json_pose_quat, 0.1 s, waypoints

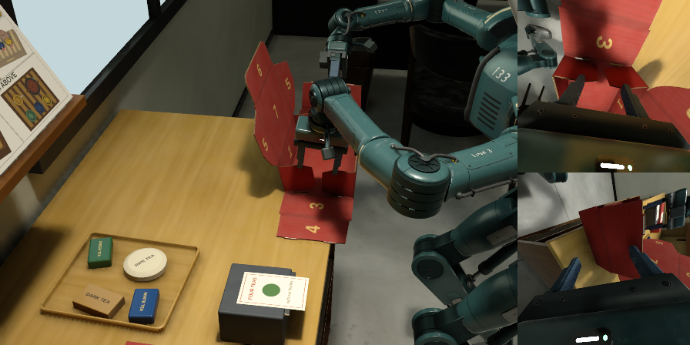R 467 -168 905, 1 80 -59, 0 59 80, 88. L 470 129 884, 11 -25 -96, 99 0 11, 65. Base. Camera 357 1251 1644, 18 -80 -57, -98 -20 -3
{"right": {"position": [0.467, -0.168, 0.905], "rotation": [0.004, 0.002, 0.893, 0.450], "gripper": 0.088}, "left": {"position": [0.470, 0.129, 0.884], "rotation": [0.129, 0.705, 0.695, -0.052], "gripper": 0.065}, "base": [0.000, 0.000, 0.000]}

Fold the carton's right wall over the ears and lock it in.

{"right": {"position": [0.478, -0.130, 0.908], "rotation": [0.053, -0.022, 0.891, 0.451]}, "left": {"position": [0.469, 0.130, 0.869], "rotation": [0.112, 0.704, 0.698, -0.059], "gripper": 0.067}}
